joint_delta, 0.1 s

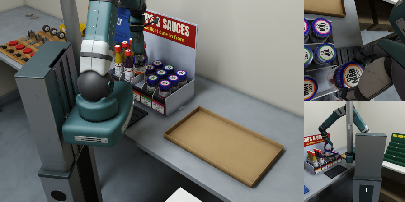R joints -84 28 102 67 167, 115 455 235, -10 34 -93, 9 -93 -35, 47, tips 15 16 124, 24 79 126, 6 79 125. Torso joints 742. Base. Camera 390 -868 963, -14 80 -58, 99 15 -3

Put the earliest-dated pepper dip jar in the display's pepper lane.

R492534495472511485t501517497i499490499m500491498
